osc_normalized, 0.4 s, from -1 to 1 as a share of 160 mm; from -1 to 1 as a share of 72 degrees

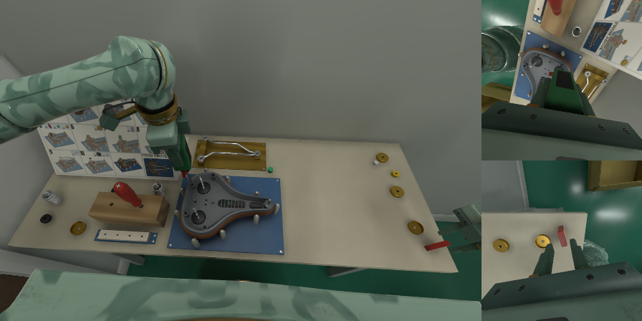R 282 -516 67, 0 0 -100, -97 -23 0, 32. L 394 165 229, 0 0 -100, 98 19 0, 42. Base. Camera 123 4 616, 56 4 -83, 6 -100 0

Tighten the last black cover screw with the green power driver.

[0.000, 0.000, 0.000, 0.000, 0.000, 0.000, 0.42, 0.005, -0.007, 0.046, -0.003, 0.001, 0.024, 0.43, 0.000, 0.000, 0.000]
